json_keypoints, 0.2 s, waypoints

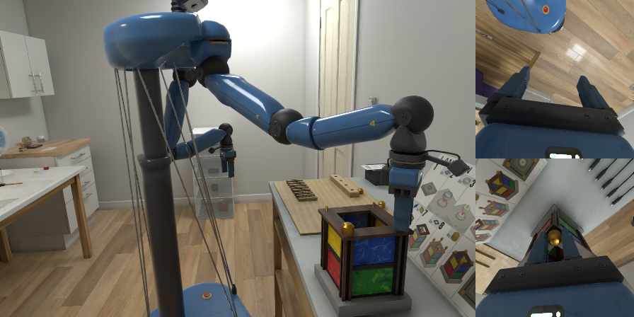R 289 -825 206, 0 0 -100, -83 -56 0, 29. L 271 244 41, 0 0 -100, 0 100 0, 94. Base. Camera -248 -1283 512, 34 91 -24, 93 -36 -5
{"right": {"points": [289.2, -825.1, 326.1, 309.7, -811.6, 206.1, 269.0, -839.0, 206.1]}, "left": {"points": [270.6, 244.5, 160.7, 271.0, 301.3, 40.6, 270.5, 187.3, 40.7]}, "base": [0.0, 0.0, 0.000]}

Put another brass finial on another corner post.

{"right": {"points": [289.5, -825.8, 325.0, 310.8, -809.2, 205.0, 268.5, -842.7, 205.0]}, "left": {"points": [271.1, 243.8, 161.3, 271.5, 300.7, 41.2, 271.0, 186.7, 41.3]}, "base": [0.1, 0.0, 0.000]}
